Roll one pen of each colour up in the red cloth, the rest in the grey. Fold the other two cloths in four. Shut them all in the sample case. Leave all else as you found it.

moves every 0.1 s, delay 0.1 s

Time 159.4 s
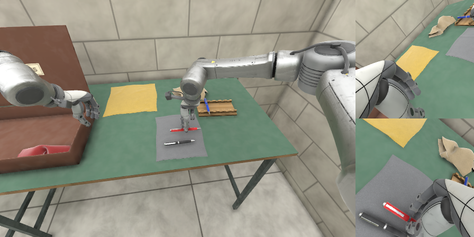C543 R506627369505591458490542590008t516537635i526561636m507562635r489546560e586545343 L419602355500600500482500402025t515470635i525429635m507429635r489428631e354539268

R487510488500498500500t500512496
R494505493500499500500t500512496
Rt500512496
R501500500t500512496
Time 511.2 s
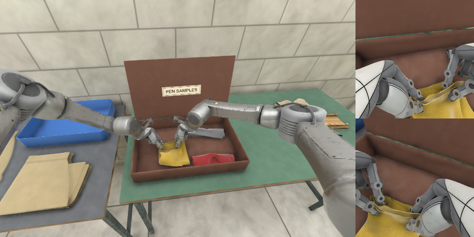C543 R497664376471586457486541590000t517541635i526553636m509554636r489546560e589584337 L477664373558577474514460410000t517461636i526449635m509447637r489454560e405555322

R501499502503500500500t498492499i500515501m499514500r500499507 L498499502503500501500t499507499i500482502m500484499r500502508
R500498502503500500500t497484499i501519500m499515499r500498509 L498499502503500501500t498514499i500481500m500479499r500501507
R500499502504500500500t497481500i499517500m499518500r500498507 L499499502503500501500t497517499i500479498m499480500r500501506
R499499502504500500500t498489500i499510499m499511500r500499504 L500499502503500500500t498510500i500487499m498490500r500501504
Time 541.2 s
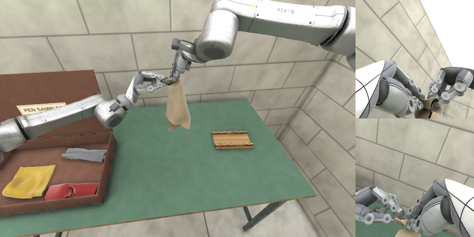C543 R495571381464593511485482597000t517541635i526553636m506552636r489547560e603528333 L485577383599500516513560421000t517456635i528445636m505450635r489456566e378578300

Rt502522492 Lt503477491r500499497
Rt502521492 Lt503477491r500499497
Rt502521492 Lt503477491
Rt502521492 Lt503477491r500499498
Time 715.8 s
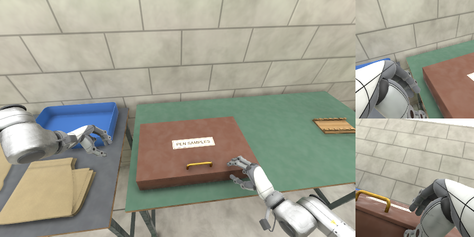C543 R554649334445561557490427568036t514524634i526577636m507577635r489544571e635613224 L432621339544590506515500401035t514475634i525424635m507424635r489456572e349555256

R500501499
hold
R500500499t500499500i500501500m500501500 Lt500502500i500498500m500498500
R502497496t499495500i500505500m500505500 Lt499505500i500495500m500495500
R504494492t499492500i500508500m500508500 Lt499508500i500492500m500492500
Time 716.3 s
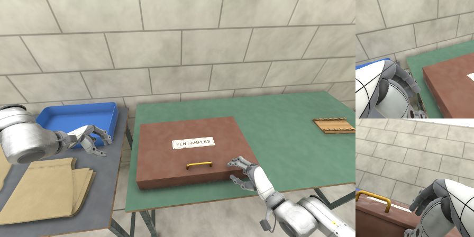C543 R554648333445561557490427568037t514524634i526577636m507577635r489544571e635613223 L432621338543590506515500401037t514476634i525423635m507423635r489456572e349555256

R507491488t498490500i500510500m500510500 Lt498510500i500490500m500490500
R508488487t498489500i500511500m500511500 Lt498511500i500489500m500489500
R510486489499500501500t498489500i500511500m500511500 Lt498511500i500489500m500489500
R511485493498500501500t498489499i500510499m500511500 Lt498511500i500490500m500489500
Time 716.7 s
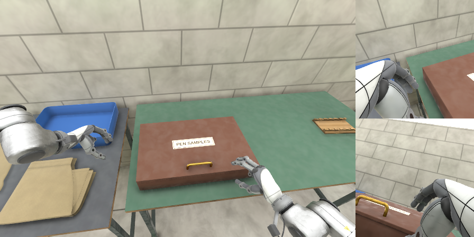C543 R557644329445561557490427568062t512512634i526590636m507590635r489544571e637608220 L432621339544590506515500401061t512488634i525410636m507410635r489456572e349555256

R512484497498500500500 Li500493500m500493500
R513484498497499500500
R513484499497499501500t500499500
R513483500497499501500
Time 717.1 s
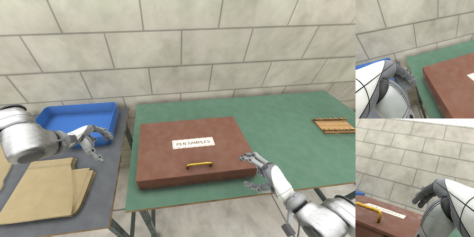C543 R563637328444563554489430571079t511503633i526598635m507599635r489544571e643599219 L432621339544590506515500401079t511497634i525401636m507402635r489456572e349555256

R512483500497500500500
R512484499497500500500
R513484499498500500500
R513484500498499501500
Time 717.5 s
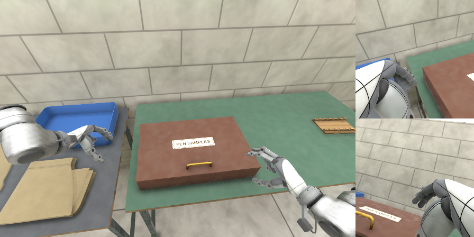C543 R568630328444566550489434574079t511504634i526598635m507599635r489544571e648588220 L432621338544590506515500401079t511497634i525401636m507402635r489456572e349555256

R513484500497499501500
R512484500497500500500
R510486499498500500500
R509488499498500500500
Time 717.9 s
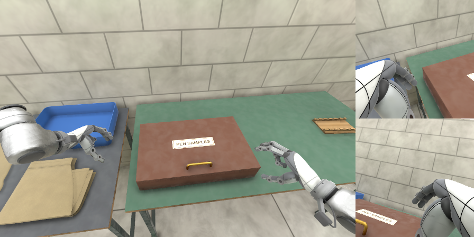C543 R573623328443568547489437577079t511504634i526598635m507599635r489544571e652575222 L432621338543590506515500401079t511497634i525401636m507402635r489456572e349555256

R507491500
R505494500499499500500
hold
R500500499500500501500
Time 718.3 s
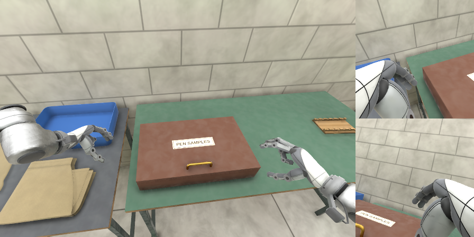C543 R576619328443569545488439578079t511504634i526598635m507599635r489544571e654566224 L432621338543590506515500401079t511497634i525401636m507402635r489456572e349555256

hold
R500500499
hold
hold
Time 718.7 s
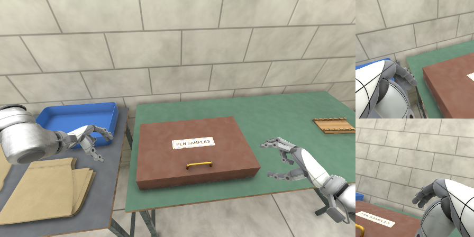C543 R576619328442568545489439578079t511504634i526598635m507599635r489544571e654566224 L432621339543590506515500401079t511497634i525401636m507402635r489456572e349555256

hold
hold
hold
hold
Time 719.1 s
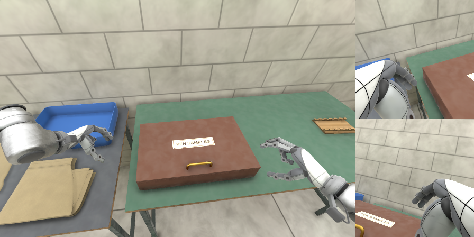C543 R576619328442568545489439578079t511504634i526598635m507599635r489544571e654566224 L432621338543590506515500401079t511497634i525401636m507402635r489456572e349555256

hold
hold
hold
hold
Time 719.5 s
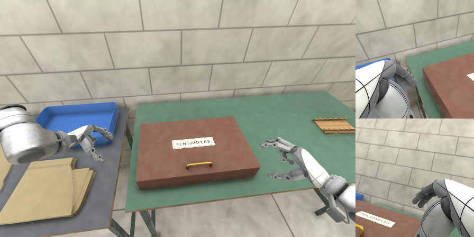C543 R576619328442568545489439578079t511504634i526598635m507599635r489544571e654566224 L432621338543590506515500401079t511497634i525401636m507402635r489456572e349555256

done
